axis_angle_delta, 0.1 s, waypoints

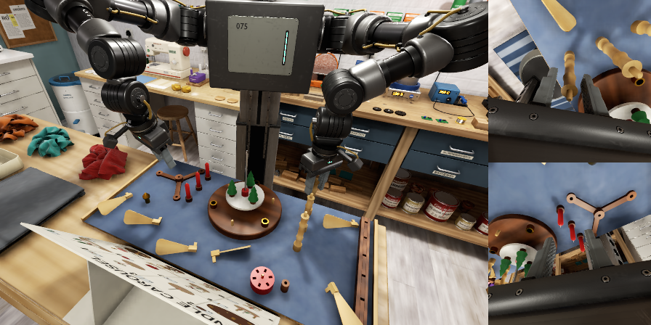R 457 -232 181, -24 17 -96, -58 -82 0, 44. L 440 193 117, 0 0 -100, 59 -81 0, 35. Camera 990 40 587, -80 -8 -59, -12 99 3

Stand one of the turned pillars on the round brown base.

right position: 0.0 0.0 0.1; rotation: 0.46 0.86 0.20 0.3
left position: 0.0 0.0 -1.2; rotation: -0.14 -0.99 0.01 0.2
